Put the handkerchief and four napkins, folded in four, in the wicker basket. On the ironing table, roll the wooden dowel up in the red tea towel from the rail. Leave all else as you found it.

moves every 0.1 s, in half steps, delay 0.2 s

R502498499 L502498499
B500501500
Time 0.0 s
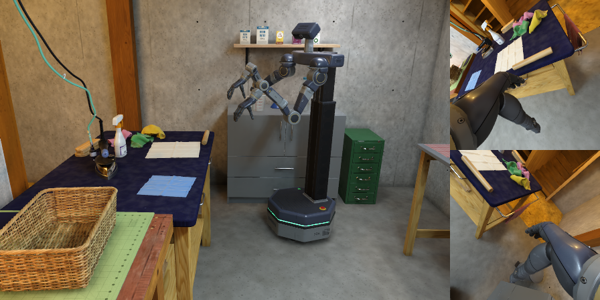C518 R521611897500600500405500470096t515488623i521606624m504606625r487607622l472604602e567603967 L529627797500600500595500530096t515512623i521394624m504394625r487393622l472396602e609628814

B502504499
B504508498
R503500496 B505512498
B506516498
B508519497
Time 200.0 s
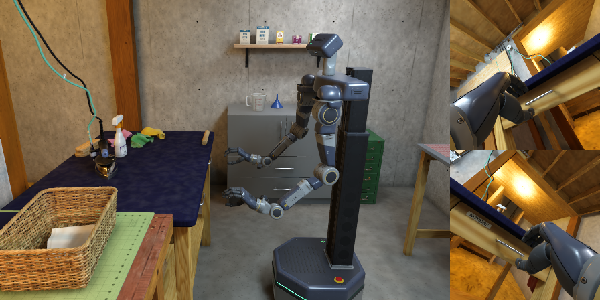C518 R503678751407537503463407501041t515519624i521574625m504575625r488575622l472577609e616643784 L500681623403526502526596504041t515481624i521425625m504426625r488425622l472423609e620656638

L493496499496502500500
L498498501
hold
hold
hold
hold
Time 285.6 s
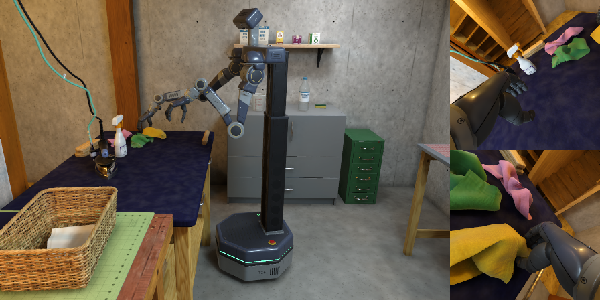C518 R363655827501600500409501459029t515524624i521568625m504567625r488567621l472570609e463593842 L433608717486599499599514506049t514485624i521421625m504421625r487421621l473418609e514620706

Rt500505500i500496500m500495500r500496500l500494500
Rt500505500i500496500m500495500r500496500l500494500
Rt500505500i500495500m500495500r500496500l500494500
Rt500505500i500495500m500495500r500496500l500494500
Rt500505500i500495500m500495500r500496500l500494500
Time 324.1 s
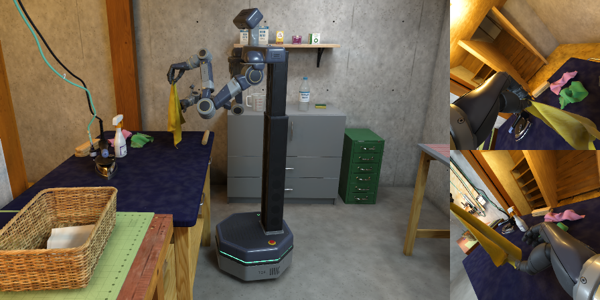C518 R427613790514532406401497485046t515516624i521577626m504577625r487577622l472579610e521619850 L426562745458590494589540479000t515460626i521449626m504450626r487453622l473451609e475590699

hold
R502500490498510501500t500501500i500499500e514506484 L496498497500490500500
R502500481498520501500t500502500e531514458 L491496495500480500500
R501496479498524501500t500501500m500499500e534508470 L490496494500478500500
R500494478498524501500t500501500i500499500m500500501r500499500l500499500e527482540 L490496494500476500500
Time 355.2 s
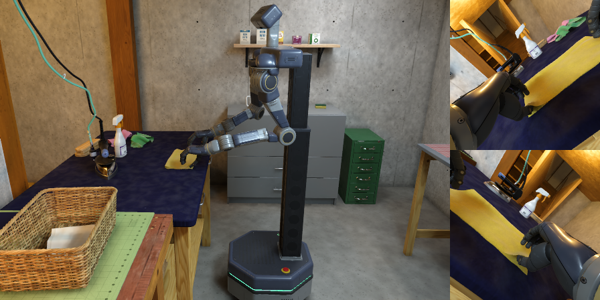C518 R457653725452587493414451485025t515526624i521566625m504566625r488567622l473569609e548614799 L454653665452587510585549480024t515473625i521434626m504434625r488433622l473432609e575616672

R515484504506498495500 L513484494495504494500
R511474504508496489500t500496500i500505500m500505500r500505500l500505500 L512476492491504491500t500505500i500495500m500495500r500495500l499495500e500502496
R510464506510496488500 L509466491490502489500e498504492
R509458509511496490500t500495500i500505500m500505500r500505500l500505500 L506456490490502489500t500505500i500495500m500495500r500495499l500495500
R504452509511496490500 L505450488488504490500
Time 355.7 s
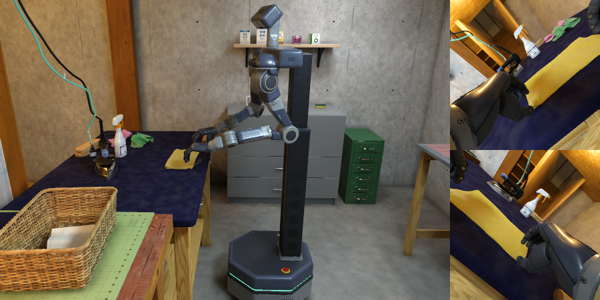C518 R461648726456590496412456481032t515524624i521570625m504571625r488571622l473573609e547612802 L459648663456590506587544476032t515476625i521430626m504429625r487429622l473427609e576615672

R504460507507498492500 L504460489492504493500r500498500
R504480503
R503494501502500499500 L502496499499500498500
hold
R502500499
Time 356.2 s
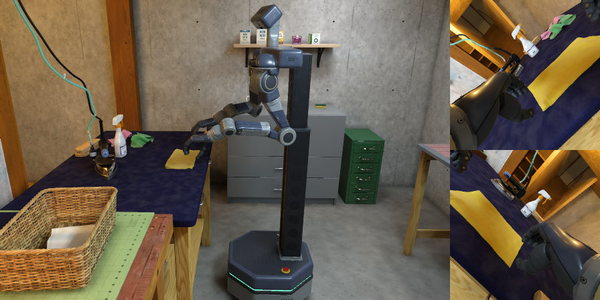C518 R462640728463593501410464477040t515520624i521574625m504575625r488575622l473577609e544612803 L459640661463593501589536471039t514480625i521426626m504425625r487425622l473423609e573617670

hold
R499494498501494497500t500499500i500501500r500501500l500501500 L492496502499506498500t501501500i500499500r500499500l500499500
R494486496504482494500 L471486505495518494500
R488482495506472490500t500498500i500501500m500501500r500501500l500502500 L459480507493528490500t500502500i500498500m500499500r500498500l500498500
R489482492507470488500i500501500r500501500 L455482509492530488500i500499500
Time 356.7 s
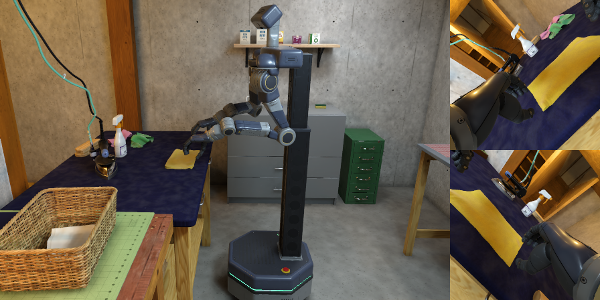C518 R462639728464593500410466473041t515519624i521575625m504575625r488575622l473577609e542611804 L458639661464593502588534468040t515480625i521425626m504425625r487425622l473423609e568620667

R490482489507472488500i500502500m500502500r500502500 L459484511493528490500t500502500i500498500m500498500r500498500l500498500
R491484487505472488500t501499500i500501500l500501500 L463484516495528489500i500499500
R493486486505470488500t501498500i500502500m500502500r500502500l500502500 L466484517492530488500t500502500i500498500m500498500l500498500
R493488486506470490500i500501500 L467486519493530490500i500499500r500499500
R492490484506472490500t500498500i500502500m500502500 L468490520493528490500t500502500i500498500m500498500r500498500
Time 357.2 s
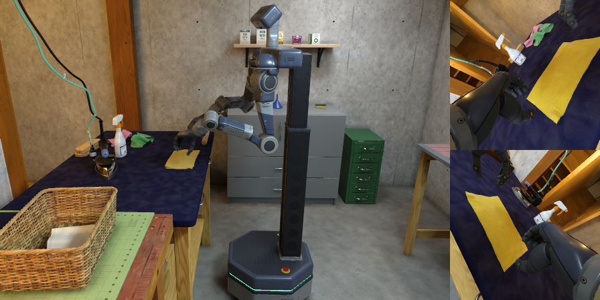C518 R459635726474597499417477449044t515518624i521577625m504576625r487577622l473579609e531604809 L447635664474597503580523444044t515482625i521423626m504424625r487423622l473421609e548624656

R491492482507472488500i500501500r500501500 L469492522492528488500i500499500
R490494480507470488500t500498500i500502500r500502500l500501500e430440508 L471494523493530490500t500502500i500498500m500498500r500498500l499499500
R492496479505470488500i500501500e436440501 L475496521495530489500i500499500m500499500
R494498478504472489500r500501500l500501500 L478496524495528489500
R495500476503470492500 L479496526496530493500l500499500
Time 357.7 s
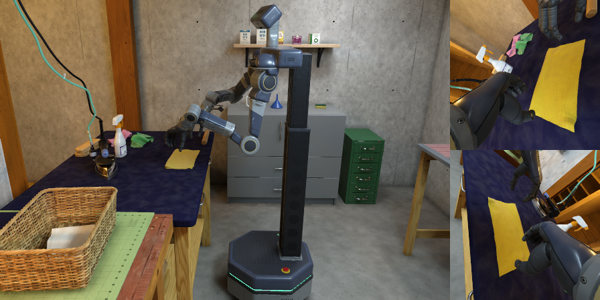C518 R456633721487599500436491424049t515515624i521579625m504579625r487579622l473581609e509586813 L437633670487599501560509421049t515485625i521421626m504421625r487421622l473419609e522620646

R494500474502470495500 L482500527498530496500
R493502472502470495500 L482504531498530496500
R493506468502468495500 L484506535497532495500
R494506465500468496500 L483506537497532495500
R495508462500470496500 L486506540498530496500
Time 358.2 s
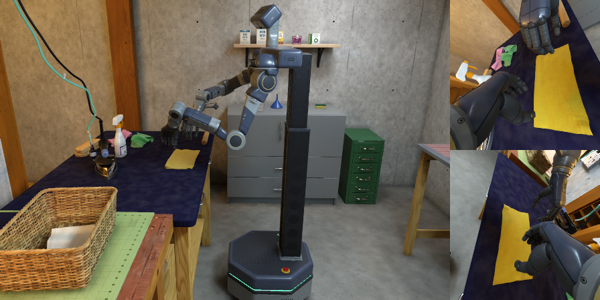C518 R454633713494600500460498408050t515514624i521579625m504579625r487580622l473582609e497578808 L432633679494600500535503406050t515486625i521421626m504421625r487420622l472418609e508613643

R494510461502470495500e464496455 L488508544498530496500
R495512458502468495500e464498449 L490512543497530495500
R494514456502468495500e467504443 L491514545497530495500
R497510466501476497500e477506453 L495510536499524498500
R501504484 L499502516
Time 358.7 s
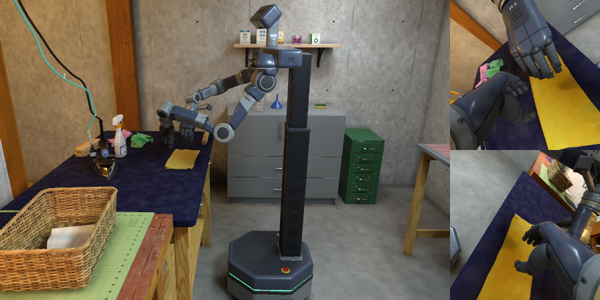C518 R452636702499600500490500401050t515514624i521579625m504579625r487580622l473582609e487577795 L428636690499600499505499400050t515486625i521421626m504421625r487420622l472418609e495605647

R504500498500498500500 L502498504500502500500
hold
hold
R508518494 L510520511
R514536488500498500500 L517538521500498500500
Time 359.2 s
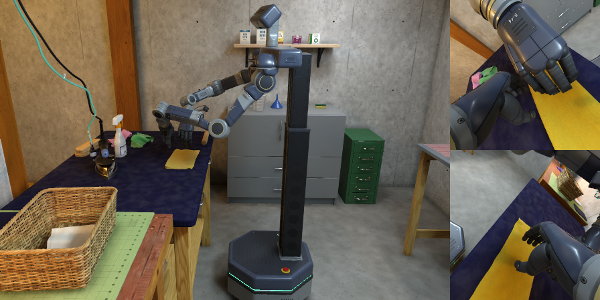C518 R452637699500600501498501400050t515514624i521579625m504579625r487580622l473582609e486578792 L427637694500600498497498400050t515486625i521421626m504421625r487420622l472418609e493603648

R515538490 L517538521500498500500
R513534494 L512534514
R507532496 L508532507500498500500
R504530498 L504530503
R503528501e501510493 L500526500
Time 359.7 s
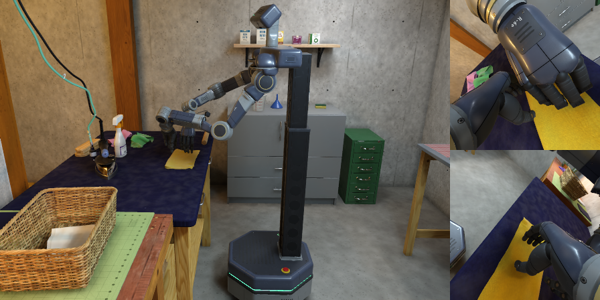C518 R454645697500600501498501400050t515514624i521579625m504579625r487580622l473582609e487582790 L429645698500600498498498400050t515486625i521421626m504421625r487420622l472418609e497607649

R503524501 L502524499
R502522499 L502520499
R503520501 L502518499
R503510501 L504510500
hold
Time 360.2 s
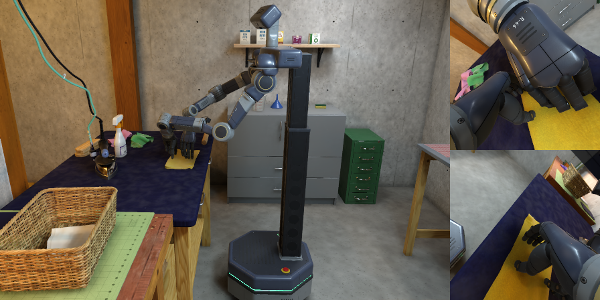C518 R454653697500600501498501400050t515514624i521579625m504579625r487580622l473582609e488586788 L430653698500600498499498400050t515486625i521421626m504421625r487420622l472418609e498608650

hold
R502498499
L502500499
R502502499 L502502499
R503504501 L502504499
R503504501 L503504501
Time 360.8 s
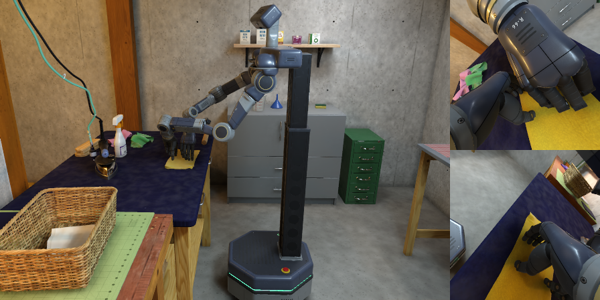C518 R454655697500600501498501400050t515514624i521579625m504579625r487580622l473582609e489587788 L430655698500600498499498400050t515486625i521421626m504421625r487420622l472418609e498608650

R503506501 L503504501
R503506501500498500500
Rm501501500 L502504499
hold
Rt500504500i500496500m500496500r500496500l500495500 Lt500496500i500504500m500504500r500504500l500504500
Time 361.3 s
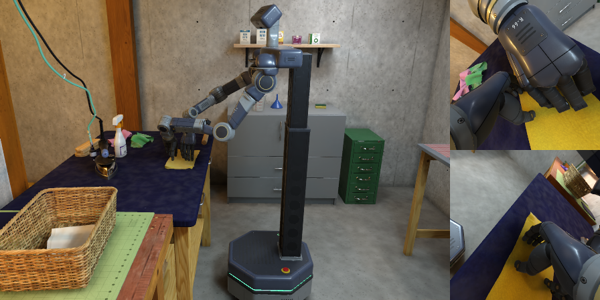C518 R454655697500600500499500400050t515514624i521579625m504579625r487580622l473582609e489587788 L430655698500600499499499400049t515486625i521421626m504421625r487420622l472418609e498608650

Rt500505500i500495500r500495500l500494500 Lt500495500i500505500m500505500r500505500l500505500
Rm500495500r500495500l500494500 Lt500495500i500505500r500505500
Rt500504500i500495500m500495500r500495500l500494500 Lt500495500i500505500m500505500r500505500l500505500
Rt500504500i500495500m500495500r500495500l500494500 Lt500495500i500505500m500505500r500505500l500505500
Rt500504500m500495500r500495500l500495500 Lt500495500i500506500m500505500r500506500l500505500
Rt500504500i500496500m500495500r500495500l500495500 Lt500495500i500505500m500505500r500506500l500505500
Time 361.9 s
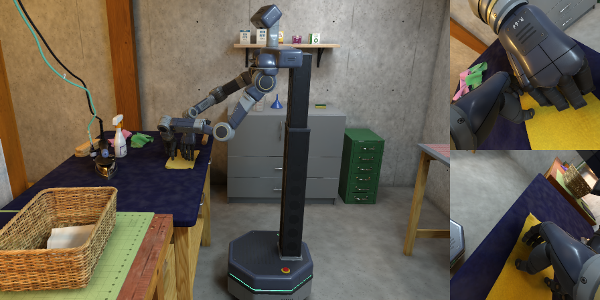C518 R454655697500600500499500400041t515518624i521575625m504573625r487573622l472573609e489587788 L430655698500600499499499400038t515480625i521426626m504427625r487427622l472424609e498608650

Rt500504500i500496500m500495500r500495500l500495500 Lt500495500i500505500m500505500r500506500l500505500
Rt500504500i500496500m500495500r500495500l500495500 Lt500494500i500506500m500505500r500506500l500505500
Rt500505500i500496500m500495500r500495500l500495500 Lt500494499m500505500r500506500l500505500
Rt500505500i500496500m500495500r500495500l500495500 Lt500494499i500506500m500505500r500506500l500505500
Rt500505500i500496500m500495500r500495500l500495500 Lt500495500i500506500m500505500r500506500l500505500
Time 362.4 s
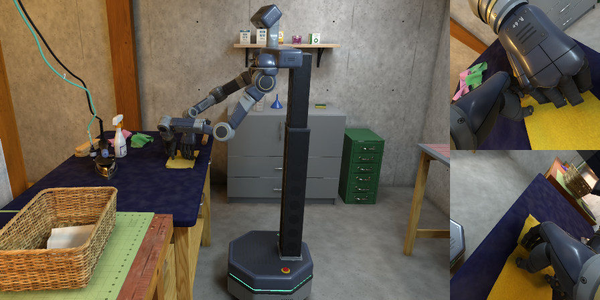C518 R454655697500600500499500400030t515522624i521569625m504566625r487566622l472565609e489587788 L430655698500600499499499400024t515473625i521433626m504435625r487436622l473432609e498608650

Rt500505500i500496500m500495500r500495500l500495500 Lt500496500i500506500m500505500r500506500l500505500
Rt500505500i500496500m500495500r500495500l500495500 Lt500496500i500506500m500505500r500506500l500505500
Rt500506500i500496500m500495500r500494500l500495500 Lt500495500i500506500m500505500r500506500l500505500
Rt500506500i500496500m500495500r500494500l500495500 Lt500495500i500506500m500505500r500506500l500505500
Rt500506500i500496500m500495500r500494500l500495500 Lt500494500i500507500m500506500r500506500l500505500
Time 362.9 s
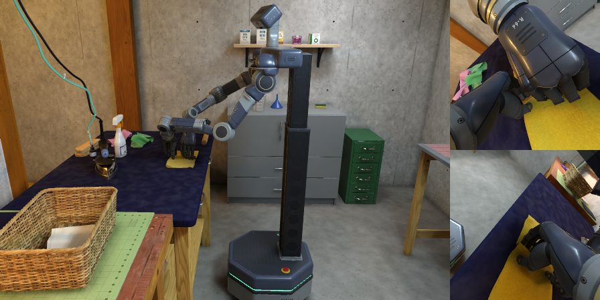C518 R454655697500600500499500400018t515528625i521563625m504559625r487558622l472558609e489587788 L430655698500600499499499400010t515467625i521441626m504442625r487445622l472440609e498608650

Rt500507500i500496501m500495500r500494500l500495500 Lt500494500i500508499m500506500r500505499l500505500
Rt500507500i500496501m500494500r500494500l500495500 Lt500493499i500509498m500506499l500505500
Rt500508499i500495500m500494499 Lt499496499i500505498m500507499l500506500
Rt501508499i500493499m500494499 Lt500491497i499507497m500503498r500501500
Rt501505499i500493499m500495499 Lt500485495i499509497m500504497
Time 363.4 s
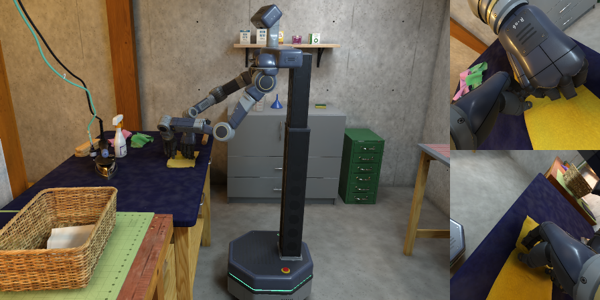C518 R454655697500600500499500400005t514534625i521556626m504552626r487549622l472550609e489587788 L430655698500600499499499400002t516464626i522447627m504447627r487452621l472448609e498608650

R503506501t501504499 Lt501478493i499511496m501505497
Ri500494499m500499499
Rt501509498i500497499m501497499
Rt501515496i500495498m501496498 L502508499500500500500
Rt502520494i499493497m501494498
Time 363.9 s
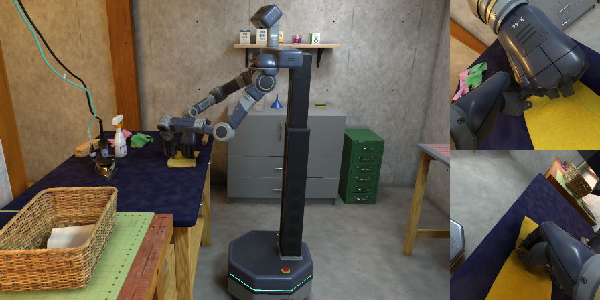C518 R454655696500600500499500400002t515534626i521551626m503550626r487548622l472549609e489587788 L430655698500600499499499400001t516464626i522449626m504447626r487453621l472451609e498608650

Rt502520493i499492496m500494497
hold
hold
hold
hold
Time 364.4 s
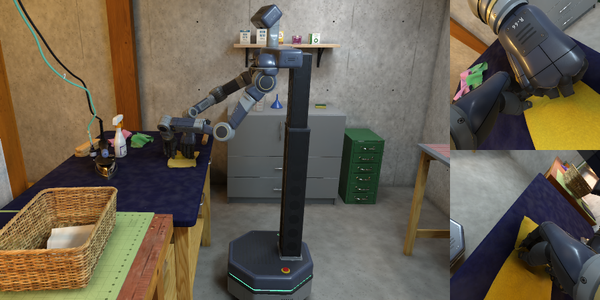C518 R454655697500600500499500400000t514536625i521552625m503549626r487548622l472549609e489587788 L430655698500600499499499400001t516464626i522449626m504447626r487453621l472451609e498608650

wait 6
R503492501 L504492498
R503478501 L504478498
R503468501 L503470501m500506497
R504464500e491478509 L503464501
R504462500 L503462501
R503464501 L502464499e489488492
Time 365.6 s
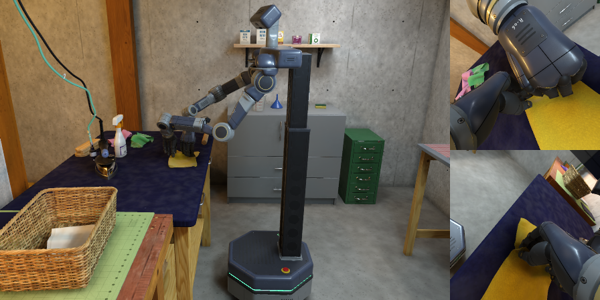C518 R454650697500600501499501400000t515537625i521552625m503549626r487547622l472549609e488584789 L430650698500600499499499400000t516463626i522449626m504448626r487453621l472451609e498608650

R502466499 L502466499
R502468499 L502468499
R503482501 L503480501
R503494501
hold
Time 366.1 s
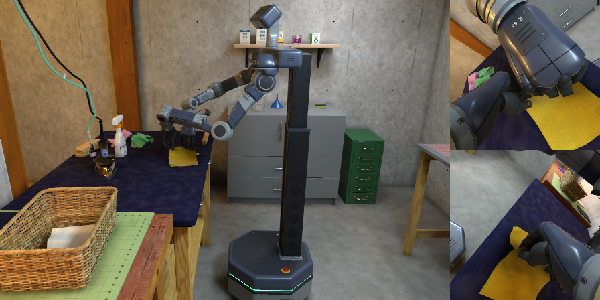C518 R454641697500600501499501400000t515537625i521552625m503549626r487547622l472549609e486580791 L430641698500600499499499400000t516463626i522449626m504448626r487453621l472451609e496606648

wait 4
R502500499
hold
R503500501
R503500501 L502498499
hold
hold
hold
R503472501 L503470501
R503444501 L503442501
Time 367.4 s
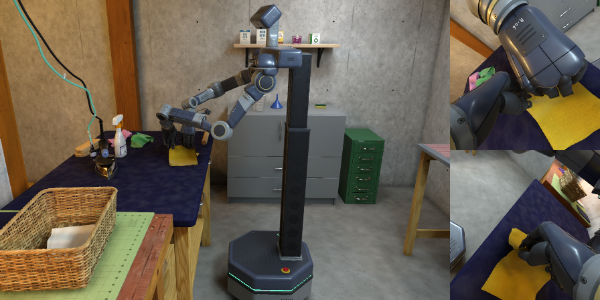C518 R454641697500600501499501400000t515537625i521552625m503549626r487547622l472549609e486580791 L430641698500600499499499400000t516463626i522449626m504448626r487453621l472451609e496606648

R502434499e487464506 L502434499
R504436498e487464504 L502438499
R502436499e491470504 L502438499
R503438501e493472504 L503438501
R503440501e492472502 L503438501
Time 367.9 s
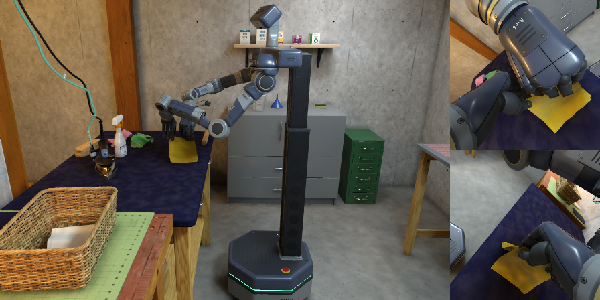C518 R454626697500600501499501400000t515537625i521552625m503549626r487547622l472549609e484572793 L430626698500600499499499400000t516463626i522449626m504448626r487453621l472451609e492602648

R501442502e491470500 L503442501
R498442501500496500500e492474497 L499444503500496500500
R496444502500492500500e491472495 L495444503500492500500
R490446507500490500500 L491444504500490500500
R483446511500490500500 L486444507500490500500
